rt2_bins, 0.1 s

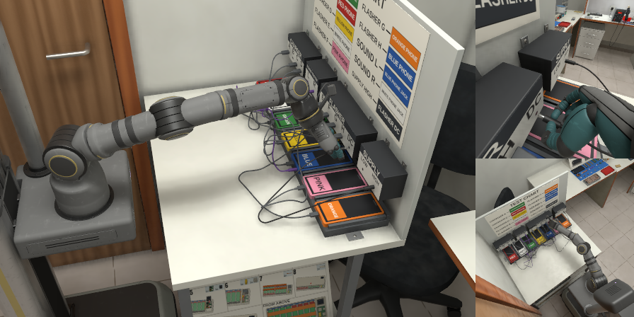R 728 -51 917, 58 20 -79, -2 -97 -26, 0, tips 15 29 90, 16 46 92, 5 37 55. Base. Camera 256 -980 1760, 16 74 -65, 98 -22 -1

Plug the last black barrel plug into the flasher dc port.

0 129 128 128 128 128 128 255 128 128 128 128 127 128 128 128 128 128 128 128
